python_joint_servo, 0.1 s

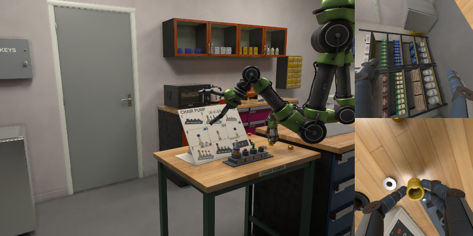R joints -11 -16 116 -34 -79 -121, 401 -220 74, 0 0 -100, -68 73 0, 24, tips 0 -20 145, 12 21 146, -12 21 147. L joints 23 2 138 0 -110 0, 527 411 367, 87 36 -34, -31 -14 -94, 126, tips 0 75 145, 12 -74 147, -12 -74 147. Torso joints 814. Base. Camera -13 1423 537, 56 -81 -19, -82 -57 -2
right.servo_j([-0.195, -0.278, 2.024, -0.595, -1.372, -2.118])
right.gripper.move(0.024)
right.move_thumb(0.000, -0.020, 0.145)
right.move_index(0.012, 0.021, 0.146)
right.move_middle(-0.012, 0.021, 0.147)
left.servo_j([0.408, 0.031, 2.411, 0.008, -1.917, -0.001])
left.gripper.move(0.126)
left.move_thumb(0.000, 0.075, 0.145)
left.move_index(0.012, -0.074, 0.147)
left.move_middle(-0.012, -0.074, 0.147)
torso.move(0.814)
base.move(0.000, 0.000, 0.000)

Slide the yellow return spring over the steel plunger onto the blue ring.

right.servo_j([-0.355, -0.188, 2.040, -0.597, -1.481, -2.135])
right.gripper.move(0.009)
right.move_thumb(0.000, -0.012, 0.142)
right.move_index(0.012, 0.015, 0.144)
right.move_middle(-0.012, 0.013, 0.145)
left.servo_j([0.408, 0.031, 2.412, 0.009, -1.917, -0.002])
